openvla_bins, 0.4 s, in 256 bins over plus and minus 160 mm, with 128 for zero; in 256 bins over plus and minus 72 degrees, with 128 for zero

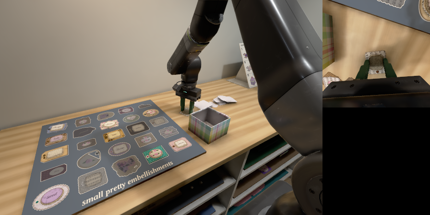R 126 13 769, 1 87 49, -76 -31 57, 36. Base. Camera 403, -1 -87 -49

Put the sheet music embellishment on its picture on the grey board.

127 126 127 128 128 128 75 128 128 128
